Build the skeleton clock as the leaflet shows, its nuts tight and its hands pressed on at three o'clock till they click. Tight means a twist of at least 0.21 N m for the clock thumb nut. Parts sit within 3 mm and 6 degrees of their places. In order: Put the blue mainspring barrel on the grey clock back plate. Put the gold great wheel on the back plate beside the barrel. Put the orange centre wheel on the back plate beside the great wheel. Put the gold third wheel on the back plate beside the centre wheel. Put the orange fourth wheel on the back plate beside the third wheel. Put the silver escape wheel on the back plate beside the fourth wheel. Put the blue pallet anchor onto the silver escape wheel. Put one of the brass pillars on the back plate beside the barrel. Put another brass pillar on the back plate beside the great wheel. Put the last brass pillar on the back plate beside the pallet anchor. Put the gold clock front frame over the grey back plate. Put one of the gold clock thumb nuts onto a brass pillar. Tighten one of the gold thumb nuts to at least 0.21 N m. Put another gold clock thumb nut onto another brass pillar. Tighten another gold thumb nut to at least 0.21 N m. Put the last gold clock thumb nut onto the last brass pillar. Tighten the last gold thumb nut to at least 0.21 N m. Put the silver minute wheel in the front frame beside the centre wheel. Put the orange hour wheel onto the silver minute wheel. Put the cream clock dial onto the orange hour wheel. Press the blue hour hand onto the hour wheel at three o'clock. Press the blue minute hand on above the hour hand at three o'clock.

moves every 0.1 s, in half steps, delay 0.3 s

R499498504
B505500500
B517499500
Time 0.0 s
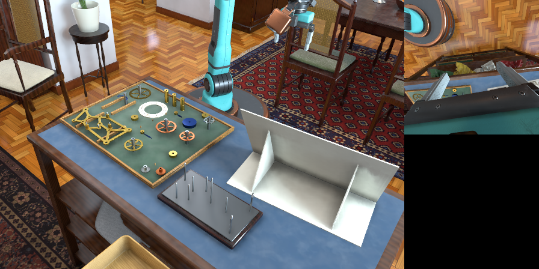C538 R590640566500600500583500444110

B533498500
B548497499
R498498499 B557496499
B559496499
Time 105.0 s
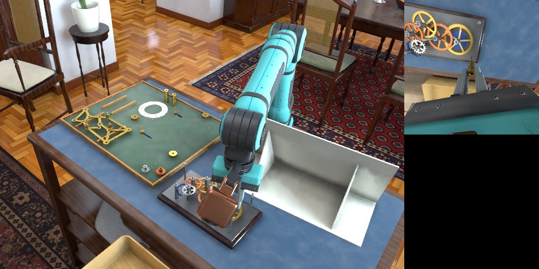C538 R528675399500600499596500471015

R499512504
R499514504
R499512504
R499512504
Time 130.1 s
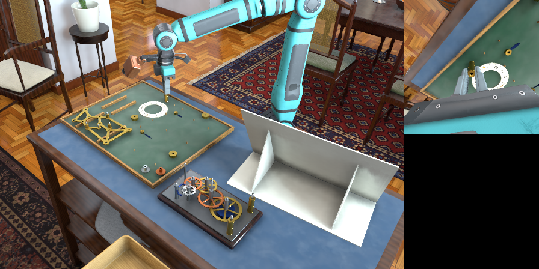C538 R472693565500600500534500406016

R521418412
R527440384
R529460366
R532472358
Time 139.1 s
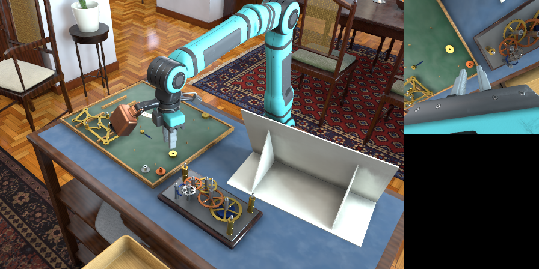C538 R482676461500600500556500417025

R398512595500448500500
R400512596501450503500
R400512596501450503500
R400514596501450503500
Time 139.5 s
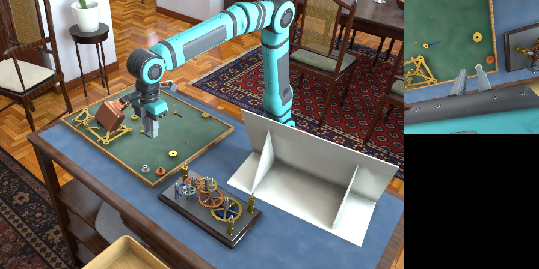C538 R466678475501600500577499436025

R400512594500448500500
R400512594500448500500
R400510594500448500500
R400512594501448503500
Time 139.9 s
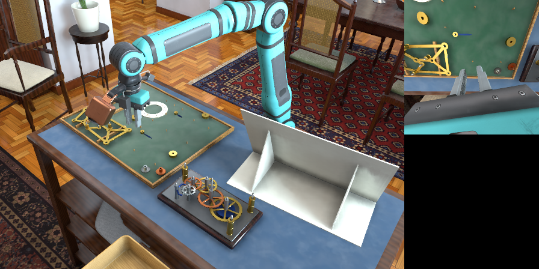C538 R450680490500600500591500460025

R400516596501448503500
R400516594501448503500
R402522594502450501500
R407528588500452500500
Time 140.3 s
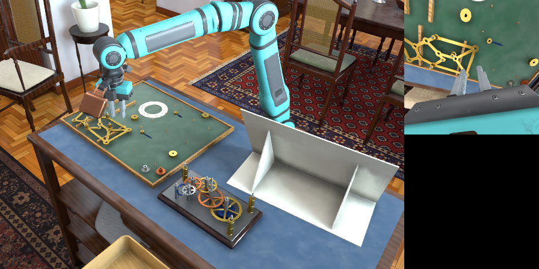C538 R434682505501600500599499487025

R425534573500462500500
R447538553500472500500
R472528530
hold
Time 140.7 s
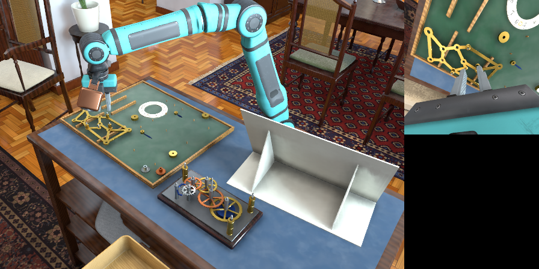C538 R418686519500600500599500514025

hold
hold
R502496501
hold
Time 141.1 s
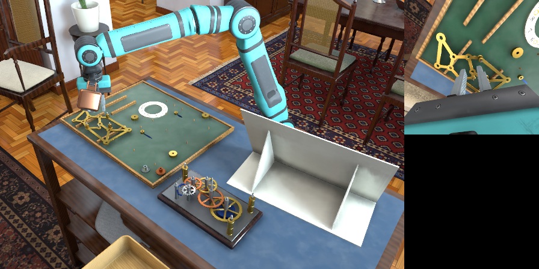C538 R413691524501600500597499523025

hold
R504496499
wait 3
R503498499
R499508497499498502500
R498520495
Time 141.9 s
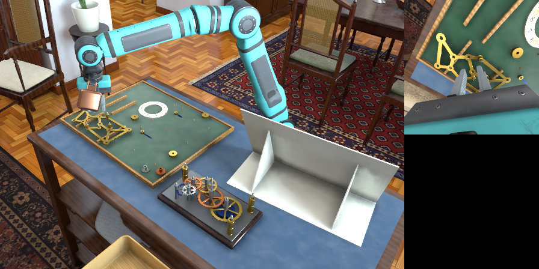C538 R413691524500600500597500523025

R498534495
R499540496500498500500
R501542498
R502540501
R502538501
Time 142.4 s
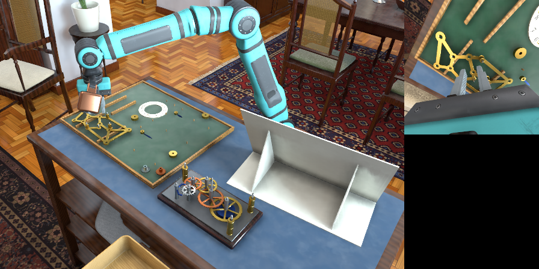C538 R413693523500600500597500524025

R502532501
R502522501
hold
hold
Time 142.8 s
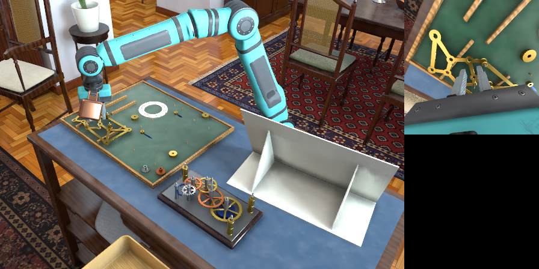C538 R413700523500600500597500525025

R502498501500500500476
hold
hold
hold
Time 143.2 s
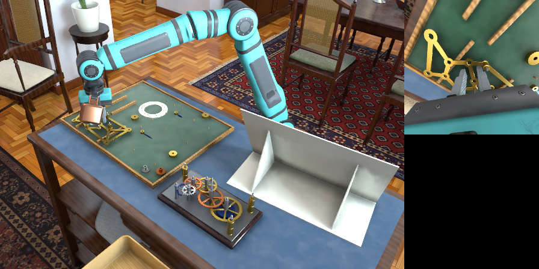C538 R412703523500600500597500525025

R502494501
R502476501
R504452499
R512420491
R526398480
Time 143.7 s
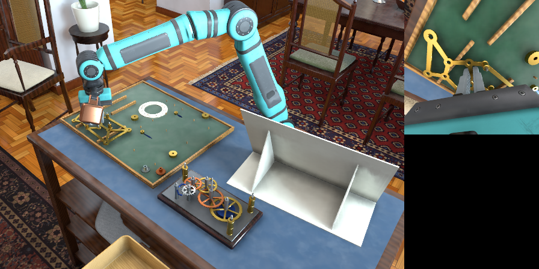C538 R412703523500600500597500525009

R549398458
R574412435
R598434416500498500500
R609456405
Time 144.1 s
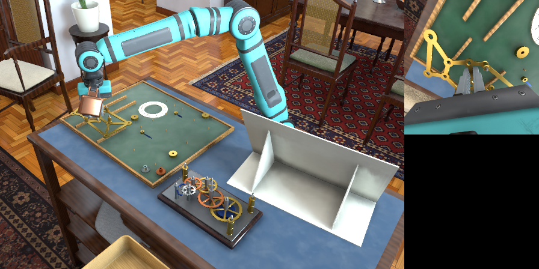C538 R414693521500600500597500525009

R615468399
R618474398
R618476398
R619478398
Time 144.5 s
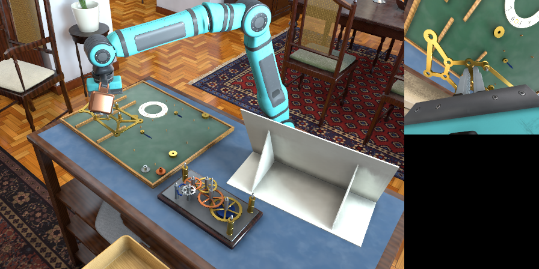C538 R428683509500600501597500525009

R618476398
R618478396
R618478396498498499500
R618478396
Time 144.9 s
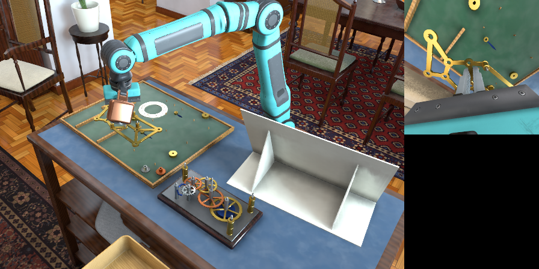C538 R446680493500600501597500525009

R618478396
R618478396
R618478396
R618478396
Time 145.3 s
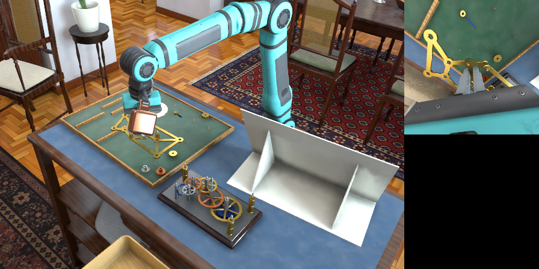C538 R464678477500600501597500526009

R618478396
R618478398498498499500
R618478398
R615480399
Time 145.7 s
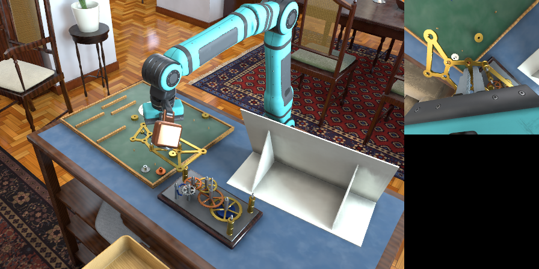C538 R484675458499600501596500526009

R612486400
R607496404
R590510422
R566520441
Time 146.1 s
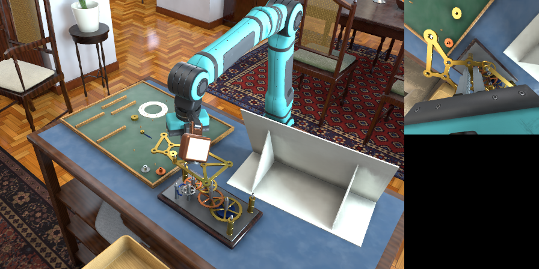C538 R499672444499600501596501527009

R539518467
hold
R506500496
hold
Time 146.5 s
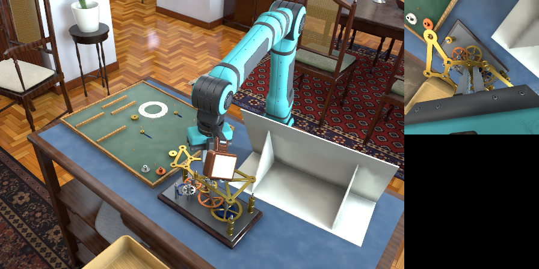C538 R514675432499600501596500527009

hold
R502496501498500499500
hold
R499498502496500499500
R496500501
R496504501
R497508501
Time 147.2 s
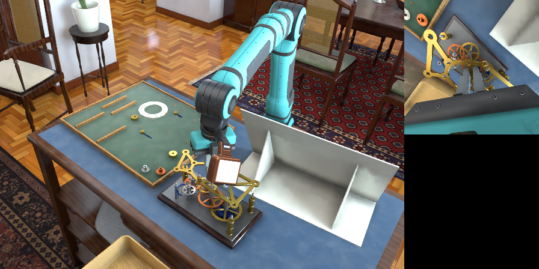C538 R514676431500600500596500527009

R499510502
R501510503
R501510503
R502510501
